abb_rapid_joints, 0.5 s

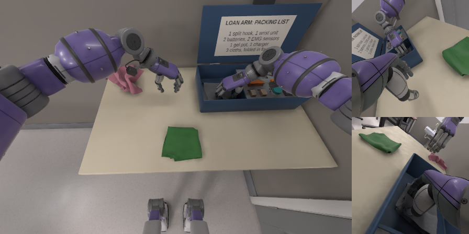R joints 87 43 -75 60 113 -68 -87, 542 -234 794, 0 0 -100, 0 100 0, 34, tips 15 22 125, 21 71 125, 4 72 125, -12 72 122. L joints 93 32 -76 84 94 -60 -42, 527 28 873, 0 0 -100, -9 100 0, 41, tips 15 -19 124, 21 -75 126, 4 -75 125, -12 -75 122. Torso joints 425. Base. Head 0 60. Camera 155 0 1289, 50 0 -87, 0 -100 0
T_ROB_R: MoveAbsJ [87.1,43.3,-74.9,59.8,113.0,-68.4,-86.9], vmax, fine, tool0;
T_ROB_R: g_MoveTo 33.7;
T_ROB_R: Set_thumb [15.0,22.4,124.5];
T_ROB_R: Set_index [20.8,70.7,124.9];
T_ROB_R: Set_middle [3.9,71.6,124.8];
T_ROB_R: Set_ring [-12.1,71.5,121.8];
T_ROB_L: MoveAbsJ [93.0,32.1,-75.9,84.1,94.0,-59.6,-42.1], vmax, fine, tool0;
T_ROB_L: g_MoveTo 40.8;
T_ROB_L: Set_thumb [15.2,-18.8,124.4];
T_ROB_L: Set_index [21.2,-74.6,125.8];
T_ROB_L: Set_middle [3.9,-74.5,125.4];
T_ROB_L: Set_ring [-12.5,-74.6,121.5];
Set_torso [424.6];
Set_base [0.0,0.0,0.0];
Set_head [-0.1,60.1];

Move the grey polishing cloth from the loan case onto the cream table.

T_ROB_R: MoveAbsJ [86.7,42.8,-74.8,58.9,112.9,-68.2,-87.5], vmax, fine, tool0;
T_ROB_R: g_MoveTo 29.9;
T_ROB_R: Set_thumb [15.0,26.5,124.5];
T_ROB_R: Set_index [20.8,68.7,125.9];
T_ROB_R: Set_middle [3.9,68.5,125.8];
T_ROB_R: Set_ring [-12.1,67.5,121.8];
T_ROB_L: g_MoveTo 40.7;
T_ROB_L: Set_thumb [15.2,-18.5,124.5];
T_ROB_L: Set_index [21.0,-74.8,125.3];
T_ROB_L: Set_middle [3.8,-74.8,125.2];
T_ROB_L: Set_ring [-12.4,-74.7,121.5];
